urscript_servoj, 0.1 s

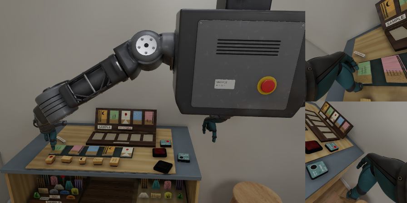R joints 49 42 -95 119 11 -64 75, 393 -60 123, -1 0 -100, 94 34 -1, 53, tips 15 0 124, 15 93 125, 6 44 74, -10 40 66. L joints -24 58 12 62 77 -28 -13, 343 754 60, -1 1 -100, -90 -44 0, 43, tips 15 -18 124, 24 -75 126, 6 -75 125, -10 -40 66. Torso joints 591. Base. Camera -620 209 652, 95 3 -33, 4 -100 2
servoj([0.8615, 0.7375, -1.6579, 2.0715, 0.1990, -1.1179, 1.3127]) # right
rq_move(114) # right
set_thumb([0.015, 0.000, 0.124]) # right
set_index([0.015, 0.093, 0.125]) # right
set_middle([0.006, 0.044, 0.074]) # right
set_ring([-0.010, 0.040, 0.066]) # right
servoj([-0.4204, 1.0102, 0.2067, 1.0877, 1.3466, -0.4817, -0.2216]) # left
rq_move(142) # left
set_thumb([0.015, -0.018, 0.124]) # left
set_index([0.024, -0.075, 0.126]) # left
set_middle([0.006, -0.075, 0.125]) # left
set_ring([-0.010, -0.040, 0.066]) # left
set_torso([0.591])
set_base([0.000, 0.000, 0.0000])

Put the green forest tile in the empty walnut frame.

rq_move(113) # right
set_ring([-0.010, 0.041, 0.066]) # right
servoj([-0.2822, 0.9770, 0.2044, 0.9545, 1.5632, -0.5912, -0.6585]) # left
set_thumb([0.015, -0.017, 0.124]) # left
set_index([0.023, -0.076, 0.126]) # left
set_middle([0.006, -0.076, 0.125]) # left
set_base([0.000, 0.000, 0.0001])
